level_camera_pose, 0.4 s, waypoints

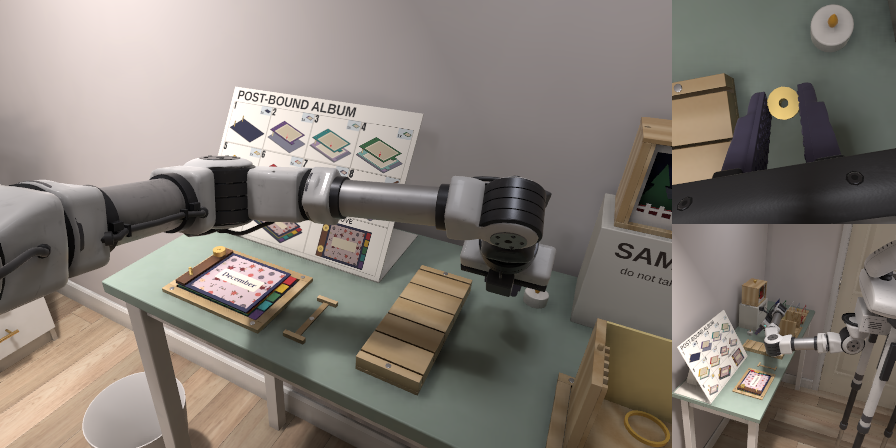R 257 408 553, 28 81 51, 88 -1 -47, 22. Base. Camera 468, 0 48 88, 100 -1 0
R564602388528581551588499453022 B500500500

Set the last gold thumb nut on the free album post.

R528600394520582554593500464000
